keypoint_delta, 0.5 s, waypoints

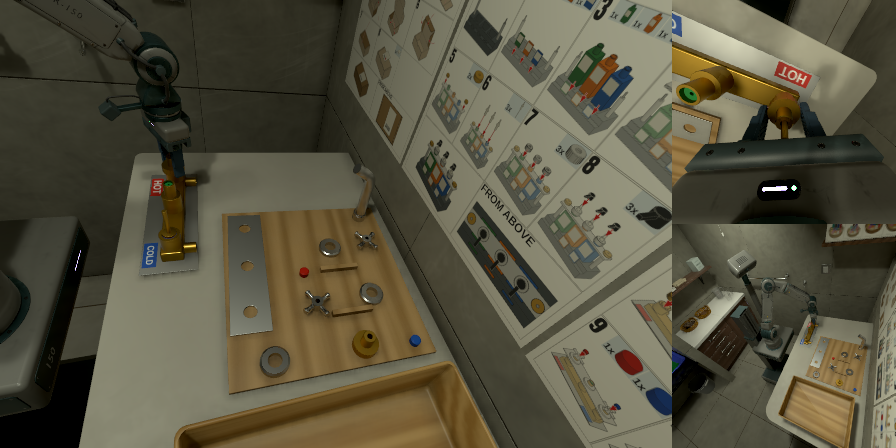R -272 484 602, 0 100 1, -69 -1 72, 45. Base. Camera 1432, 13 70 70, 98 -19 0

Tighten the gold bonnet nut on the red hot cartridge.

R500501500490500502507499502 B500500500
